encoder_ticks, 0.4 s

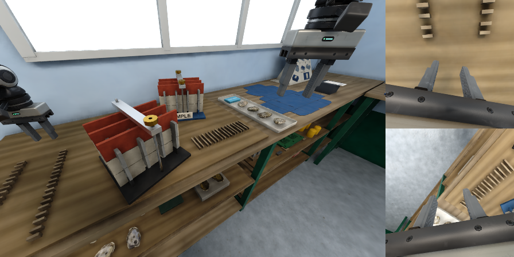R joints 123 32 -98 76 -65 107 -135, 476 -183 1104, 0 0 -100, -1 100 0, 50. L joints 110 78 -106 63 92 -95 7, 398 607 918, 0 0 -100, -39 92 0, 42. Torso joints 324. Base. Head 10 36. Camera 127 14 1214, 80 14 -58, 17 -99 0
3453,2414,938,2907,1310,3263,507,50,3301,2937,839,2763,3094,969,2127,42,324,0,0,2048,2157,2452

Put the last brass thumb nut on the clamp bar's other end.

3452,2412,938,2906,1310,3262,508,50,3303,2941,840,2765,3092,967,2126,42,324,0,0,2149,2156,2452
